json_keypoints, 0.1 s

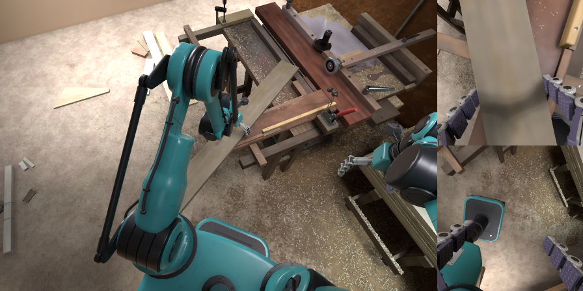R 375 -269 1141, 0 0 -100, 0 -100 0, 116. L 578 155 857, 27 -14 -95, -26 -96 7, 104. Camera 33 23 1766, 42 17 -89, 37 -93 0
{"right": {"points": [375.3, -269.2, 1260.7, 375.0, -201.2, 1140.7, 375.1, -337.2, 1140.7]}, "left": {"points": [546.0, 172.1, 971.3, 561.8, 95.6, 861.0, 594.1, 215.4, 852.6]}}

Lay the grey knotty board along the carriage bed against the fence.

{"right": {"points": [375.6, -269.0, 1260.6, 375.4, -200.9, 1140.7, 375.5, -336.9, 1140.6]}, "left": {"points": [543.2, 169.4, 987.0, 562.9, 100.6, 874.8, 592.9, 211.5, 871.0]}}
